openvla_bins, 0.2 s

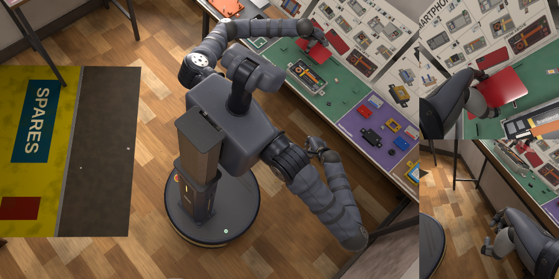R 423 49 1576, -22 36 91, 16 -91 40, 15, tips 17 26 107, 17 68 108, 6 43 74, -10 40 66, -22 39 59. L 468 -414 1613, 3 45 89, -73 62 -29, 64, tips 15 -5 124, 24 -87 125, 6 -82 125, -10 -43 56, -22 -41 51. Base. Camera 2164, 4 -40 -92

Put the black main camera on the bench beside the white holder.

126 134 137 128 128 125 39 128 128 128 128 128 128 128 128 128 128 128 128 128 128 128 135 129 146 128 128 128 132 128 128 128 128 128 128 128 128 128 128 128 128 128 128 128 128 128 128
